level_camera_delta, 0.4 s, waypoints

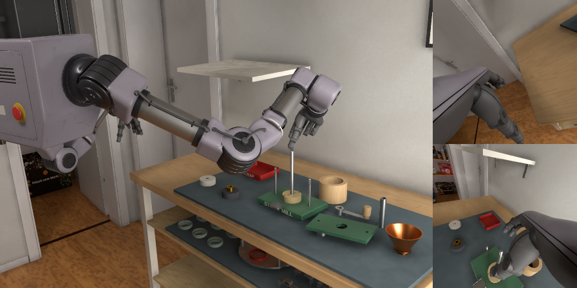R 215 402 1275, -41 91 12, 27 0 96, 76, tips 15 1 125, 25 92 126, 5 93 125, -11 40 66, -27 37 59. L -385 490 1716, 0 100 0, -57 0 -82, 96, tips 15 12 123, 26 -105 124, 5 -106 125, -16 -106 122, -40 -102 103. Base. Camera 641, -2 30 95, 100 5 0

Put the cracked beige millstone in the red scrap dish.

R500660501500500500501t500500500i500500500m500500500r500500500l500500500 L500500500 B500500500
